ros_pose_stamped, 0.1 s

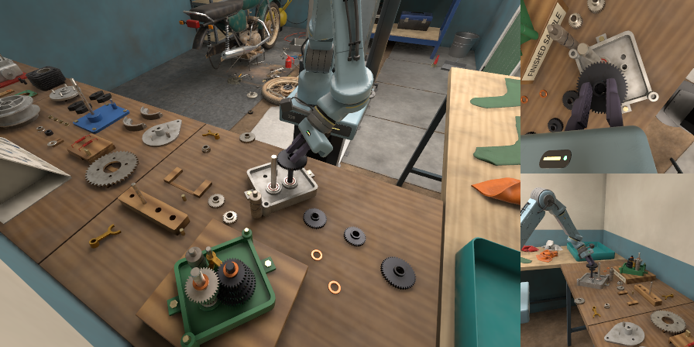R 564 107 131, 43 -47 -77, -74 -67 0, 22. Base. Camera 1006 273 538, -60 -35 -72, -48 88 -3
pose: {position: {x: 0.5635, y: 0.1073, z: 0.1314}, orientation: {x: 0.859, y: -0.382, z: 0.312, w: 0.137}}
gripper: {position: 0.0221}
base: {forward: 0.0000, left: 0.0000, turn_left: 0.000}

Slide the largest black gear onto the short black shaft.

pose: {position: {x: 0.5636, y: 0.1070, z: 0.1307}, orientation: {x: 0.859, y: -0.383, z: 0.313, w: 0.137}}
gripper: {position: 0.0000}
base: {forward: -0.0001, left: 0.0000, turn_left: 0.000}
